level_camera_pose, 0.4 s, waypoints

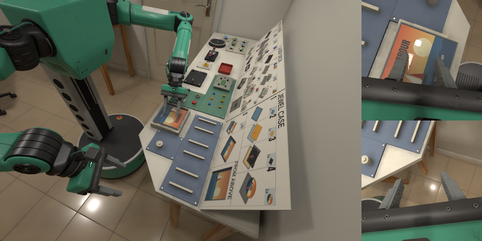R -158 467 181, 56 82 6, 9 0 -100, 70. L -21 545 532, -12 82 -56, -98 0 22, 50. Base. Camera 1426, 3 75 66, 100 -5 0
R461617295556582506509500400070 L495636383488582444402500522050 B500500500

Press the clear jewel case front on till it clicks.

L495640383
